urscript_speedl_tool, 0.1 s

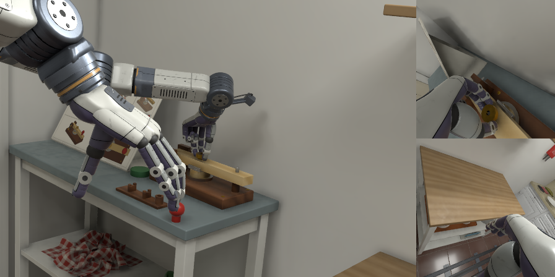R -81 248 680, 0 100 0, 100 0 1, 96, tips 15 -12 123, 21 106 124, 4 106 125, -13 107 122, -28 104 102. L 18 427 1537, 0 100 0, 44 0 -90, 25, tips 15 -26 126, 24 -66 126, 7 -66 126, -10 -40 66, -22 -39 60. Base. Camera 1409, 2 24 97, 100 -8 0

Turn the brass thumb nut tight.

speedl(in_tool([0.000, 0.000, 0.000, 0.00, 0.00, 0.00]), a=5) # right
rq_move(0) # right
set_thumb([0.000, 0.000, 0.000]) # right
set_index([0.000, 0.000, 0.000]) # right
set_middle([0.000, 0.000, 0.000]) # right
set_ring([0.000, 0.000, 0.000]) # right
set_little([0.000, 0.000, 0.000]) # right
speedl(in_tool([0.005, -0.005, 0.001, 0.01, 0.00, 1.19]), a=5) # left
rq_move(226) # left
set_thumb([0.006, -0.065, -0.017]) # left
set_index([-0.003, 0.035, -0.007]) # left
set_middle([0.000, 0.032, -0.008]) # left
set_ring([0.001, 0.000, -0.022]) # left
set_little([0.008, 0.000, -0.021]) # left
set_base([0.000, 0.000, 0.00])
